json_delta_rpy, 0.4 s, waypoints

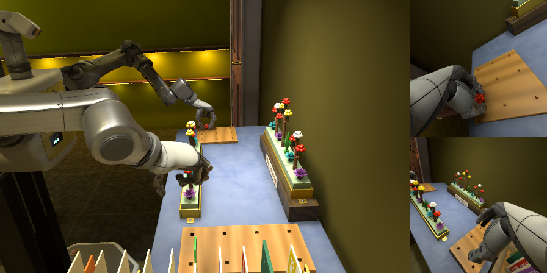R 569 -386 230, -6 33 -94, 91 40 8, 69, tips 12 9 134, 26 93 136, 7 93 135, -11 43 71. L 622 419 23, 0 0 -100, -96 -28 0, 20, tips 15 -31 134, 26 -66 135, 7 -69 135, -11 -45 65. Base. Camera 640 -918 586, -2 91 -42, 100 0 -5

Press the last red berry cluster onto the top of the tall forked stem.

{"right": {"position": {"x": 0.1, "y": -0.4, "z": -0.2}, "thumb": {"thumb_x": -0.4, "thumb_y": -0.1, "thumb_z": -0.1}, "index": {"index_x": 0.0, "index_y": 0.1, "index_z": 0.0}, "middle": {"middle_x": 0.0, "middle_y": -0.1, "middle_z": 0.0}, "ring": {"ring_x": 0.0, "ring_y": 0.8, "ring_z": -0.5}}, "left": {"position": {"x": -17.2, "y": -130.8, "z": 89.4}, "rotation": {"roll": -0.1, "pitch": 0.1, "yaw": 4.3}, "grip": 0.05, "thumb": {"thumb_x": 0.0, "thumb_y": -6.0, "thumb_z": -1.0}, "index": {"index_x": -0.6, "index_y": 3.3, "index_z": -0.9}, "middle": {"middle_x": -0.1, "middle_y": 2.3, "middle_z": -0.8}, "ring": {"ring_x": 0.0, "ring_y": 0.0, "ring_z": -1.1}}}
